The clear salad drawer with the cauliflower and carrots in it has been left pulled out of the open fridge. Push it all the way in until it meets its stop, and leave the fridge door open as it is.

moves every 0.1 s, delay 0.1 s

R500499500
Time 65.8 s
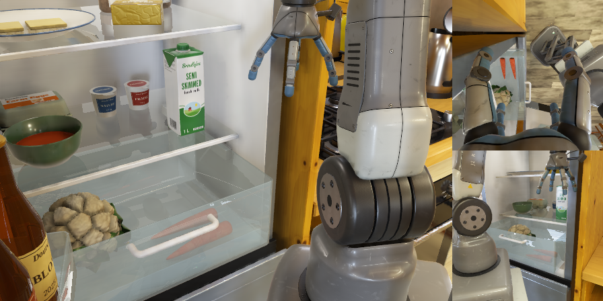C528 R531560438500600501480501402126t500427623i572500623m500572623r428500623e543503370

R497502495
R491505486
R484510475
R478515466
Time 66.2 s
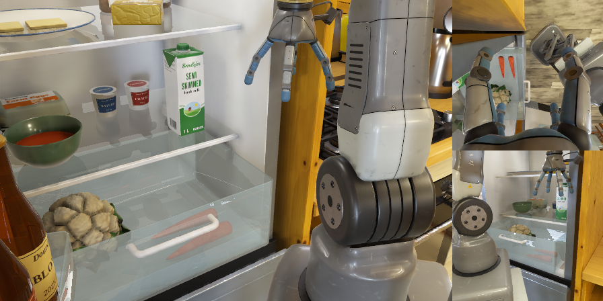C528 R528562433500600501480501402126t500427623i572500623m500572623r428500623e543502367

R475519462
R474521460
R474523461
R475526463
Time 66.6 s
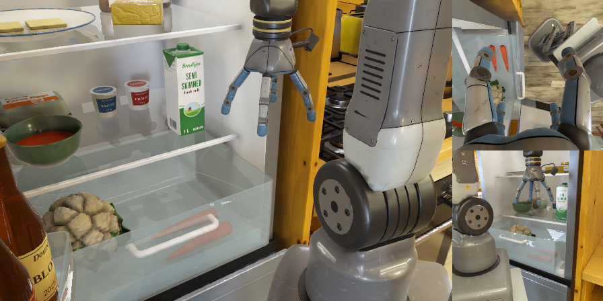C528 R517571416500600501480501402126t500427623i572500623m500572623r428500623e545501356

R475529465
R476531466
R477535468499500500500
R478537470
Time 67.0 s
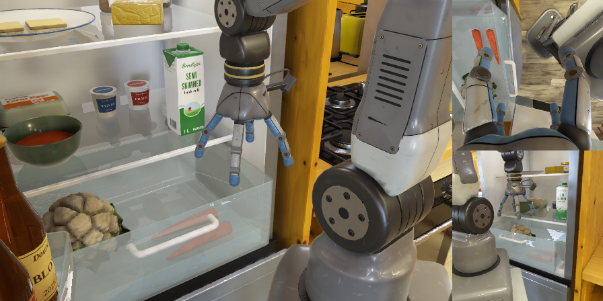C528 R508582402500600501480501402126t500427623i572500623m500572623r428500623e548502352

R479540474
R481543476
R483545480
R485547484
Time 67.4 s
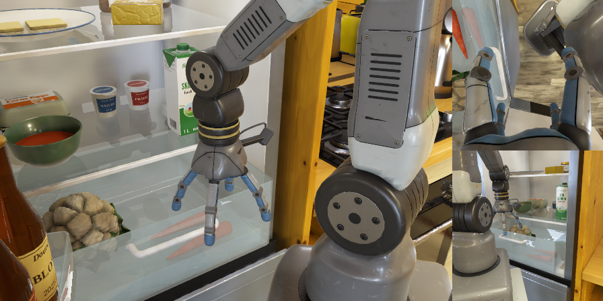C528 R498602389501600500480500402126t500427623i572500623m500572623r428500623e543502358

R488546488
R491541492
R494532495
R497524498
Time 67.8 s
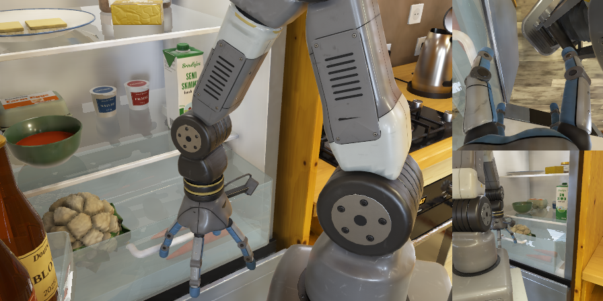C528 R493622383501600500480500402126t500427623i572500623m500572623r428500623e526505366

R499514499
hold
hold
R501499501
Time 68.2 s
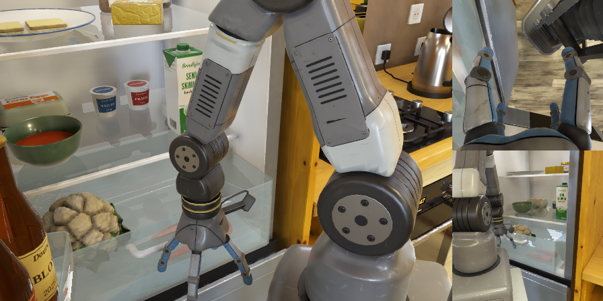C528 R493627383500600500480500402126t500427623i572500623m500572623r428500623e519508369

hold
R500499502
R496500508501500501500
R492501514503501502500
R488502520504501502500
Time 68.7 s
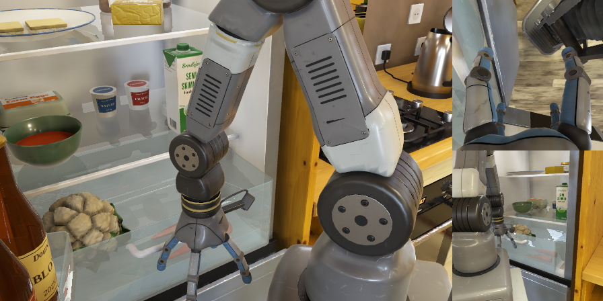C528 R492627384499600501480500402126t500427623i572500623m500572623r428500623e519508370

R485502525504500503500
R481502532505500504500
R479502535506500504500r497500499
R478502536506500504500
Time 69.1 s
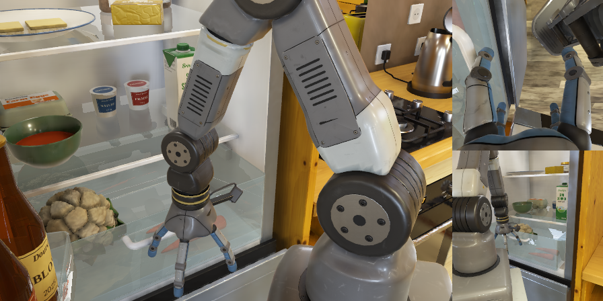C528 R485628394495600507480506402126t500428623i572500623m500572623r429500624e516511374

R478503537506500504500r496500499
R478503536507500504500r496500498
R479502535507500504500
R480502534506500504500
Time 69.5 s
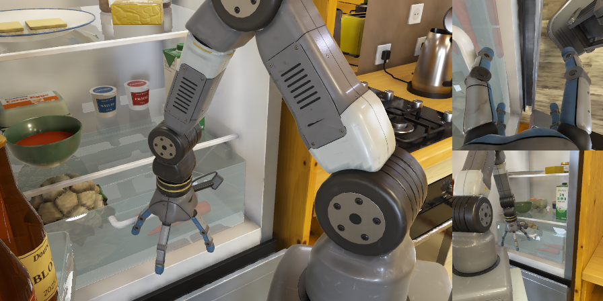C528 R476630408491599514479512403126t500428623i572500623m500572623r428500624e511516380

R481502532505500503500t500499499
R484501528505500503500
R486501524504501503500t500499500
R489500519503501502500
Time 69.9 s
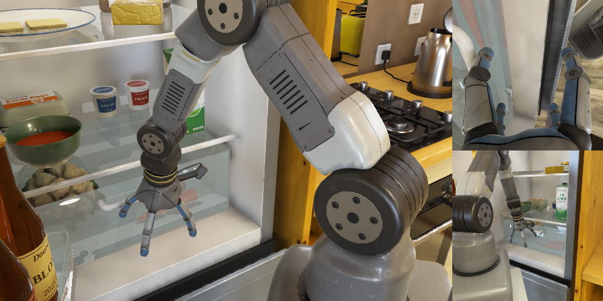C528 R467631422486597522479519404126t500428623i572500623m500572623r428500623e507521385

R492499515502500501500
R494499511501500501500
R495499509
R496498507
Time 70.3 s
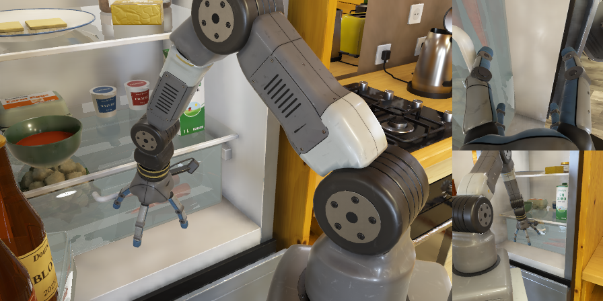C528 R462632429484595526479522405126t500427623i572500623m500572623r428500623e506524388

R496498507r496500498
R496498507t500499499
hold
Rt500497498r492500497
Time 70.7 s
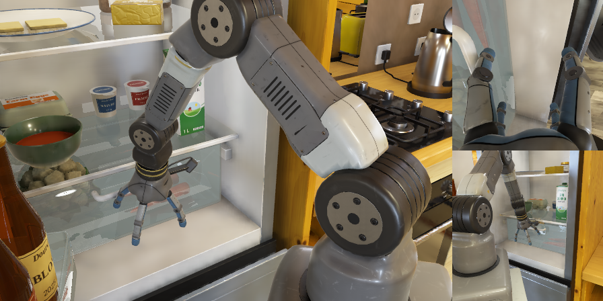C528 R461632431484595526478522405126t500430624i572500623m500572623r431500624e505525389

Rt500495498r491500496
R498497504
R503497497499501500500t500493497r491500496
R509495487498501500500t500493497r490500496
R518492473497500499500t500495498r491500496
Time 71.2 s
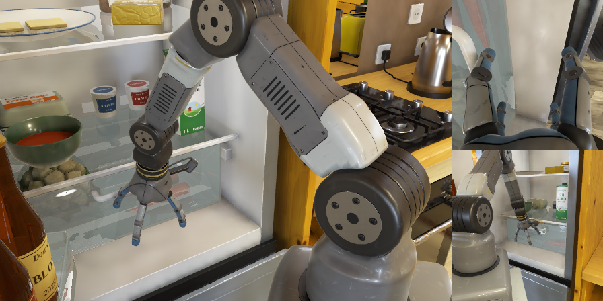C528 R462632430484595526478522405126t500429624i572500623m500572623r429500624e505525389

R524490464497500498500t500500501r500500499
R525485462496500497500t500503501r505500502
R524482464496500497500
R521481468496500498500r504500502
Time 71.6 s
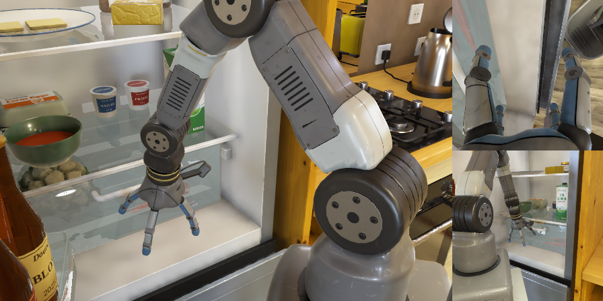C528 R470627418486596522478519404126t500425623i572500623m500572623r423500621e511516382

R517482474497500498500
R513485481498500498500
R509489488498500499500
R505494494
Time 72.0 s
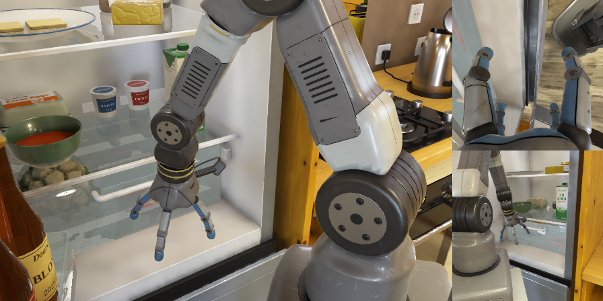C528 R477620406488598519479516404126t500427623i572500623m500572623r427500623e519509373

R502498498
hold
hold
hold
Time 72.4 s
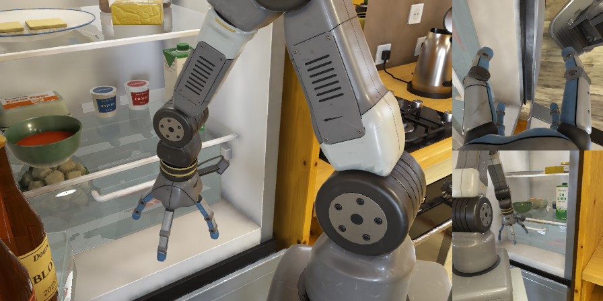C528 R478619404489598517479515403126t500427623i572500623m500572623r427500623e520508372

hold
R501498501
R502498501
hold
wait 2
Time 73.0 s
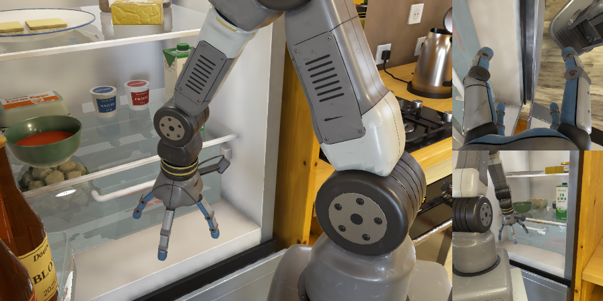C528 R479618405489598517479515403126t500427623i572500623m500572623r427500623e521508372

hold
hold
hold
hold
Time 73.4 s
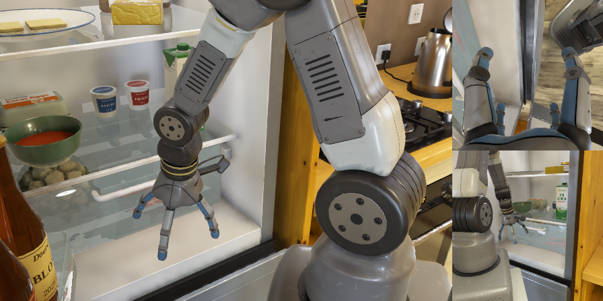C528 R479618405489598517479515403126t500427623i572500623m500572623r427500623e521508372

hold
hold
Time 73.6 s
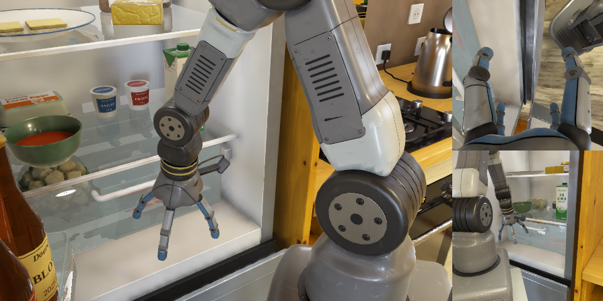C528 R479618405489598517479515403126t500427623i572500623m500572623r427500623e521508372

hold
hold
hold
hold
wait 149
done
